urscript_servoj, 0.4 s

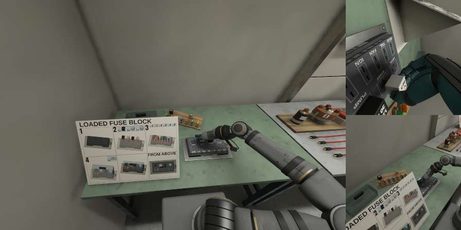R joints 112 61 102 128 -20 44 -104, 410 -50 75, 58 1 -82, 0 100 1, 24, tips 13 22 104, 18 58 105, 3 58 105. Torso joints 471. Base. Camera 23 150 592, 75 -7 -66, -9 -100 0
servoj([1.9486, 1.0625, 1.7829, 2.2359, -0.3555, 0.7764, -1.8169])
rq_move(180)
set_thumb([0.013, 0.022, 0.104])
set_index([0.018, 0.058, 0.105])
set_middle([0.003, 0.058, 0.105])
set_torso([0.471])
set_base([0.000, 0.000, 0.0000])

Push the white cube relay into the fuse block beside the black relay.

servoj([1.9477, 1.0673, 1.7665, 2.2467, -0.3645, 0.7634, -1.8245])
rq_move(227)
set_thumb([0.014, 0.032, 0.102])
set_index([0.018, 0.051, 0.104])
set_middle([0.003, 0.055, 0.104])
set_base([0.000, 0.000, -0.0001])
